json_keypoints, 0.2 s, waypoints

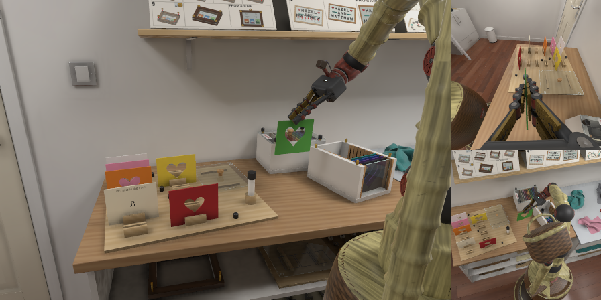R 501 -67 274, 7 78 -62, 100 -9 1, 2. Base. Camera -204 584 487, 83 -46 -32, -48 -87 0
{"arm": {"points": [492.2, -160.6, 349.0, 489.9, -66.0, 274.4, 511.8, -67.9, 274.6]}, "base": [0.0, 0.0, 0.000]}

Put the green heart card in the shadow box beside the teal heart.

{"arm": {"points": [478.2, -216.2, 351.6, 476.0, -121.9, 276.8, 496.0, -123.3, 277.0]}, "base": [0.3, 0.0, 0.000]}
